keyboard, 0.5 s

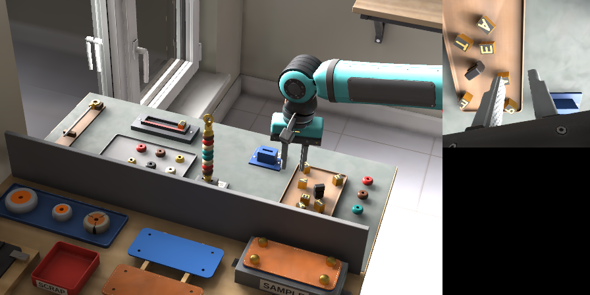R 189 1037 1309, -1 100 -2, -99 0 14, 29. Base. Camera 1127, 2 60 80, 100 -3 0

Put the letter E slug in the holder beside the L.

> d16 f22 s15 e6
